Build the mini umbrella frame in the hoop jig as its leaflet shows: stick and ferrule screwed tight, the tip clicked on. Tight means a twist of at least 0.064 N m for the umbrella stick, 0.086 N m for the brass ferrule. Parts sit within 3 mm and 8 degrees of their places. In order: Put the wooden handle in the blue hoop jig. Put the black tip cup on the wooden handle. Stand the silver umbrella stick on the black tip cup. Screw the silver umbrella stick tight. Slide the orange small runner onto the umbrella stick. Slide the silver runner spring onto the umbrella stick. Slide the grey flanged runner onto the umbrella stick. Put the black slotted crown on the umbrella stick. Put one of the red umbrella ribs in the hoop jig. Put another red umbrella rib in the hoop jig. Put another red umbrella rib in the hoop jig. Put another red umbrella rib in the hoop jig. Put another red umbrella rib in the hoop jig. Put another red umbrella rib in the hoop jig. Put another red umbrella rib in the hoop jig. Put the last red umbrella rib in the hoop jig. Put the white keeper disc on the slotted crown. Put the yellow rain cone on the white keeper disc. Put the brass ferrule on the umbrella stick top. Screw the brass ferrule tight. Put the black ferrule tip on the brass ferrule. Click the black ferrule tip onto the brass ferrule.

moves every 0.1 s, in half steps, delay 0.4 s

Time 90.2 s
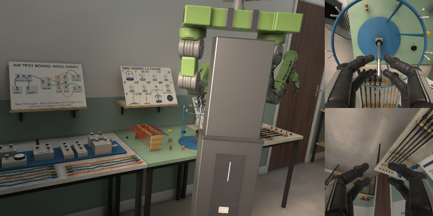C512 R715545665531588534416509554040t518472647i518527646m482527646r482473646e658545605 L579583691500600500443500582019t519518646i518483646m482483646r482517646e552543623

L481500495500386500500e494504497
L482498492500386500500e493502495
L482498490500386500500e494502494
L485498486500386500500e494500490
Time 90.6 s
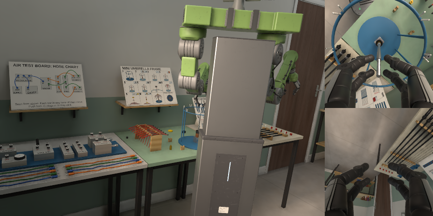C512 R715545665531588534416509554040t518472647i518527646m482527646r482473646e658545605 L576583693501600500401501513019t519518646i518483646m482483646r482517646e550543624

L487500482499386498500
L492498482499388498500
L494500482500396500500t500498500i500501500m500502500r500498500
L498498489500434500500t500496500i500504500m500504500r500495500
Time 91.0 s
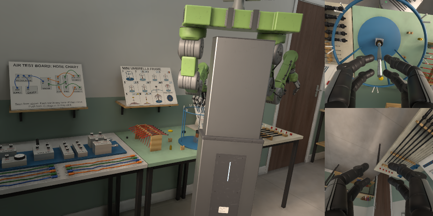C512 R715545665531588534416509554040t518472647i518527646m482527646r482473646e658545605 L572583692500600500423500436019t519518646i518483646m482483646r482517646e549544622

L499500494500474500500t500496500
Lt500496500m500504500r500495500
Lt500496500i500504500m500504500r500495500
Lt500496500m500504500r500495500
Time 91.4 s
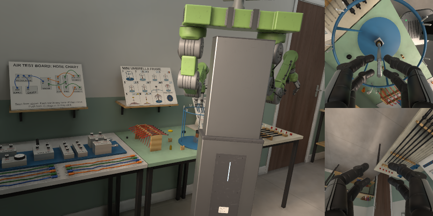C512 R715545665531588534416509554040t518472647i518527646m482527646r482473646e658545605 L571583689500600501493501400019t519517646i518483646m482483646r482517646e548547620

Lt500496500i500504500m500504500r500495500
Lt500501500i500499500m500504500r500495500
Lm500504500r500495500
Lm500504500
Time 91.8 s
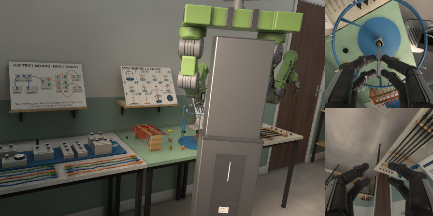C512 R715545665531588534416509554040t518472647i518527646m482527646r482473646e658545605 L571583689500600501505500400009t519512646i518487646m482488646r482512647e548547620

Lt500497499i500504499m500503499r500496498
Lt500490496i500513495m500512494r500487493
Lt500498500i500501500m500503499r500498499
Lt500497498i500505498m500507497r500493497
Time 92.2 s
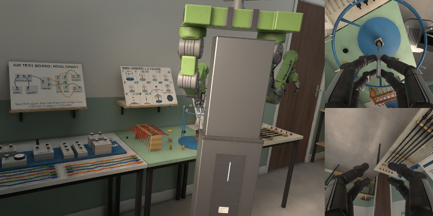C512 R715545665531588534416509554040t518472647i518527646m482527646r482473646e658545605 L571583689500600500505500400009t519512647i518487646m482492647r482506647e548547620

Lt500491496i500514494m500515493r500484492
Lt500484492i500523488m500524487r500476486
Lm500524487r500476486
Lr500476486
L497498499500508500500
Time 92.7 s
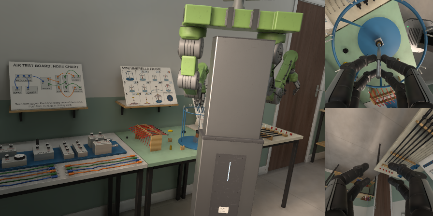C512 R715545665531588534416509554040t518472647i518527646m482527646r482473646e658545605 L571583689500600500505500400007t519511646i518488646m482493647r482505647e548547620

L499498505500550500500
L500498512500594500500
L505498516500618500500
L508498514502622499500
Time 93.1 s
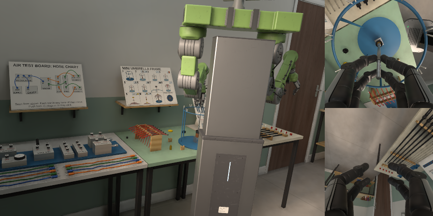C512 R715545665531588534416509554040t518472647i518527646m482527646r482473646e658545605 L571583689500600500505500400004t519509646i518489645m482494646r482504646e548547620

L512498512502622499500
L514498508502622499500
L515498503500624500500
L516498500500624500500
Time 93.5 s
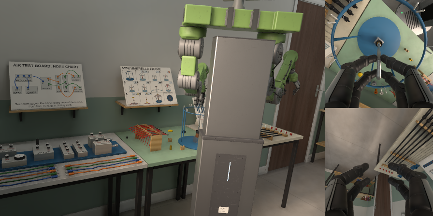C512 R715545665531588534416509554040t518472647i518527646m482527646r482473646e658545605 L571583691500600500450500413004t519509646i518490645m482494646r482504646e548545621

L516496495502622499500
L516496491502622499500
L514498487502622499500
L511498484502624499500
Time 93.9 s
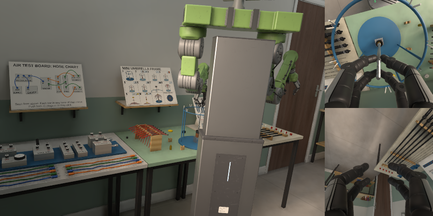C512 R715545665531588534416509554040t518472647i518527646m482527646r482473646e658545605 L575583693500600500401500485004t519509646i518490645m482494646r482504646e550540623

L508498482500624500500
L504500479501622502500
L501500478502622499500
L497498479500622500500
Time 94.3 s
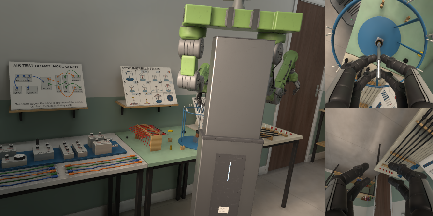C512 R715545665531588534416509554040t518472647i518527646m482527646r482473646e658545605 L578583692500600500426500568004t519509646i518490645m482494646r482504646e551537621

L491498480500622500500
L487498482500622500500
L482500485502622499500
L481498488502624499500e491502489
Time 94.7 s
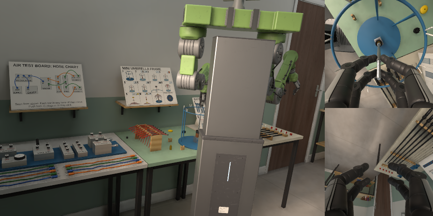C512 R715545665531588534416509554040t518472647i518527646m482527646r482473646e658545605 L580583688501600500507500600004t519509646i518490645m482494646r482504646e550534618

L481498491501624502500e494510494
L479498496501622502500e495508499
L480498502500622500500e494498501
L481498504500614500500
